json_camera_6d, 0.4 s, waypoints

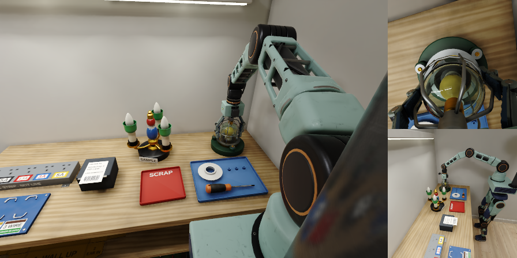R 181 30 945, -2 85 52, 99 -6 14, 109. Base. Camera 580, 2 -86 -51
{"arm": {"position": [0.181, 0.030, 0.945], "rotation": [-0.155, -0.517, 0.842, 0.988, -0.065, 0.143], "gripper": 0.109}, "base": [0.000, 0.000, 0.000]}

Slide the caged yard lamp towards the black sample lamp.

{"arm": {"position": [0.179, 0.030, 0.945], "rotation": [-0.164, -0.515, 0.842, 0.986, -0.069, 0.150], "gripper": 0.099}, "base": [0.000, 0.000, 0.000]}
